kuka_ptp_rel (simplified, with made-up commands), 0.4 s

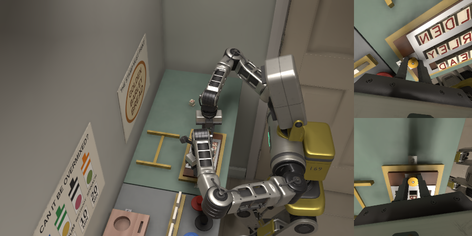R joints 107 45 -95 122 104 -90 160, 353 -145 42, 0 0 -100, -100 -10 0, 24. L joints 105 30 -94 110 -77 88 -149, 378 72 43, 0 0 -100, -75 -66 0, 25. Torso joints 368. Base. Camera 345 1084 1382, 8 -70 -71, -99 -10 -2

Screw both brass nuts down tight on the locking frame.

R: PTP_REL {A1 0.01, A2 0.08, A3 0.01, A4 0.07, A5 0.13, A6 -0.08, A7 0.19}
R: GRIP(39.7)
L: PTP_REL {A1 0.04, A2 0.03, A3 0.01, A4 0.10, A5 0.00, A6 -0.02, A7 0.24}
L: GRIP(36.7)
